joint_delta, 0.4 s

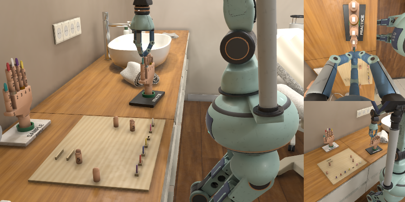R joints 14 -4 122 3 54 -154, 333 -82 226, 1 0 -100, -75 66 0, 0, tips 0 -7 147, 6 4 148, -7 4 147. Torso joints 272. Base. Camera 150 1108 482, 12 -93 -36, -99 -12 -1

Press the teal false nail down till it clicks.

R499515514501472499500t500505497i494496496m506496496 B500500500
